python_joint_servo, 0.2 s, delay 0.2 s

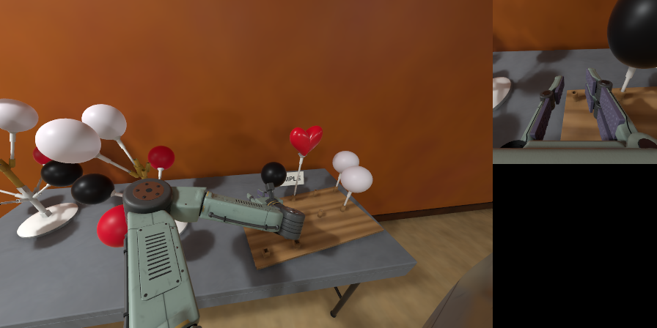R joints -8 100 103 129 -29 -104 75, 664 -332 167, 92 -12 -38, -19 -97 -15, 34. Torso joints 605. Base. Camera 234 -45 638, 74 -42 -52, -50 -87 0
arm.servo_j([-0.134, 1.753, 1.791, 2.254, -0.505, -1.813, 1.303])
arm.gripper.move(0.034)
torso.move(0.605)
base.move(0.000, 0.000, 0.000)

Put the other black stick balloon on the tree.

arm.servo_j([0.037, 1.683, 1.926, 2.189, -0.268, -1.783, 1.170])
torso.move(0.607)
